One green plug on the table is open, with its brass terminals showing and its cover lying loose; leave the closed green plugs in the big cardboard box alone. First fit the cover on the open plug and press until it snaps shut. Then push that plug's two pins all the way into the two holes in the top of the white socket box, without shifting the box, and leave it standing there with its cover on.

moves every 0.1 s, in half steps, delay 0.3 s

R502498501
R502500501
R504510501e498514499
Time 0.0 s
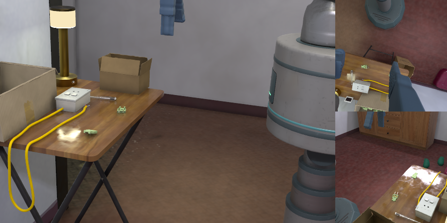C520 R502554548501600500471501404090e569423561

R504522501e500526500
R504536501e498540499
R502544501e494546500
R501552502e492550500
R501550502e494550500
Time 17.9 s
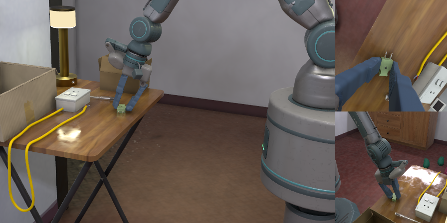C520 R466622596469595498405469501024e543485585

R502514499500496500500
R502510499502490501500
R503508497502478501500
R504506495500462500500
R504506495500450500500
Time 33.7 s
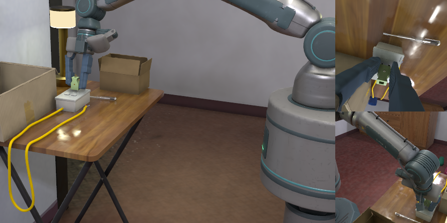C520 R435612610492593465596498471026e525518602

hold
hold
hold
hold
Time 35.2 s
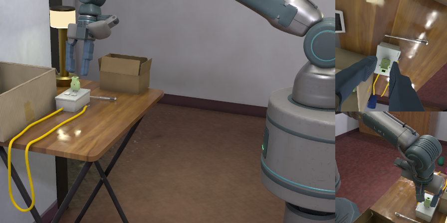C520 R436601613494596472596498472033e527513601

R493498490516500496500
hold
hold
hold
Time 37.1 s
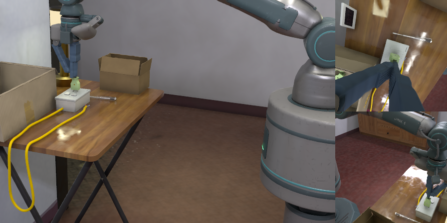C520 R429602606500600496597499474000e521517589

R508534502
R508538500
R508540500
hold
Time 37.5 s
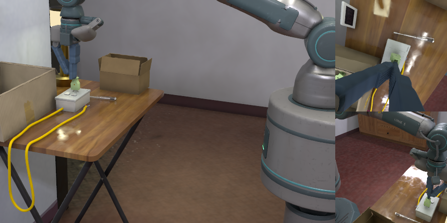C520 R429603606498600497597501474000e521518589

hold
R510544501
R510550501
R512556501
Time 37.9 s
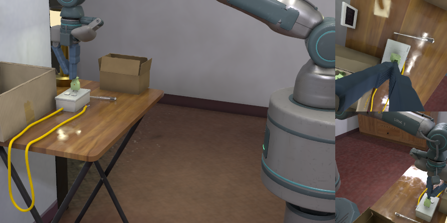C520 R429603606498600497597501474000e521519589

R512562501
R514566502
R514572502
hold
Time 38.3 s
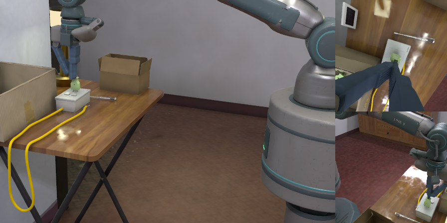C520 R429603606497600498597502474000e521518589

hold
hold
hold
hold
R514572502
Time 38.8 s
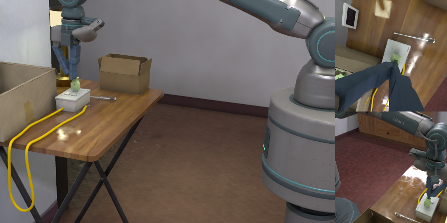C520 R429603606497600498597503475000e521518588

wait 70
R512570501
R512572501
hold
hold
hold
R512572503
hold
hold
hold
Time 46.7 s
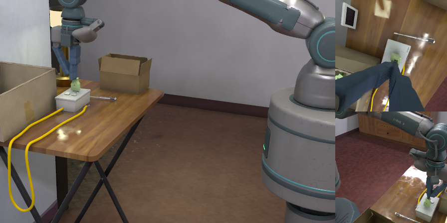C520 R429603606497600498597502475000e521518588

hold
hold
hold
hold
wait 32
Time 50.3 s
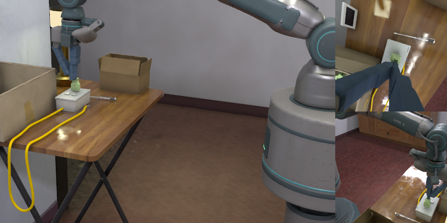C520 R429604606497600498597502475000e521519589

hold
hold
hold
hold
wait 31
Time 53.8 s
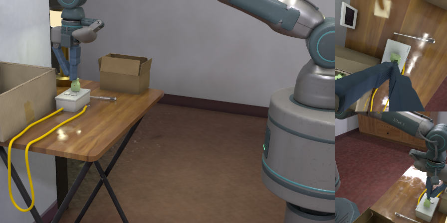C520 R429604606497600498597502475000e521519589

hold
R512570501
R512572501
hold
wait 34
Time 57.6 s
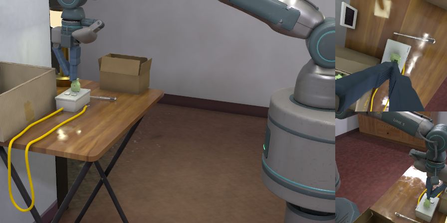C520 R429604606497600498597502475000e521519589

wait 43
R512570501
hold
R512572503
hold
hold
hold
hold
hold
hold
hold
hold
hold
hold
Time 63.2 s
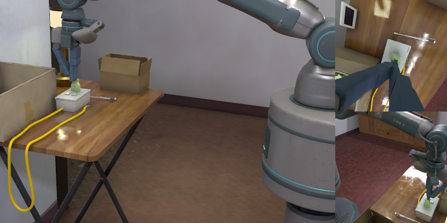C520 R429604606497600498597502474000e521519589

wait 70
R510570501
hold
hold
hold
hold
hold
hold
hold
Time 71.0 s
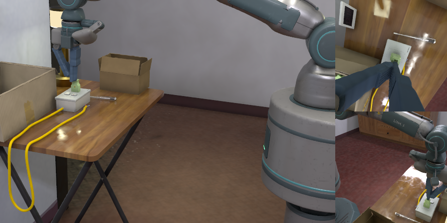C520 R429605606497600498597502474000e520519589

hold
hold
R510570501
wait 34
R510562501
R509552498
R507534498
R505512495
R509488492
R513464489
R526438489
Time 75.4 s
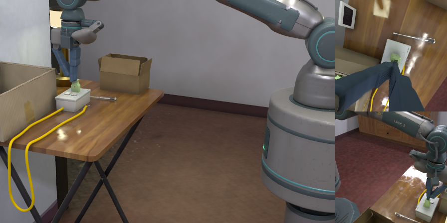C520 R429605606499600498597501474000e520519589

R540424491
R553426490
R562432488500500500523
R566438488
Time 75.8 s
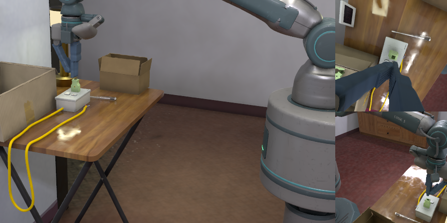C520 R431599604500600496597499474000e523513588

R570446489500500500540
R568454488500500500540
R562462488499500498540
R546472490499500498535
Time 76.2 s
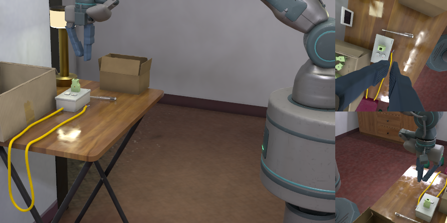C520 R443585602499600496597500474016e534495586

R531482494
R517492499
hold
hold
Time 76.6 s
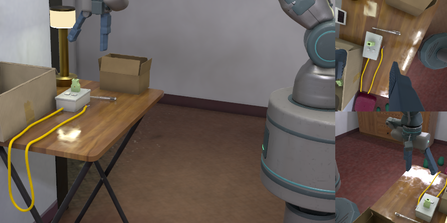C520 R454577600499600496597500474090e544484584

R502498499
hold
hold
hold
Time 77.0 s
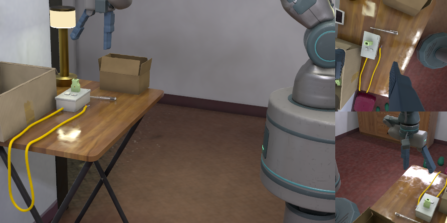C520 R456577599500600496597499474090e546482584

hold
hold
hold
hold
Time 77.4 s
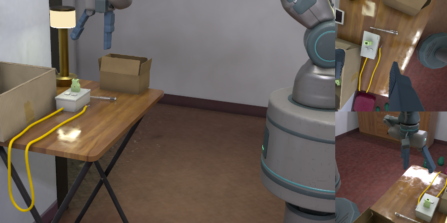C520 R456576599500600496597499474090e546482584

hold
hold
hold
hold
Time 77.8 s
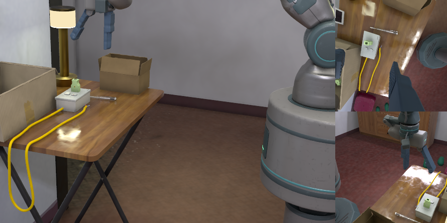C520 R456577599500600496597499474090e546482584

done
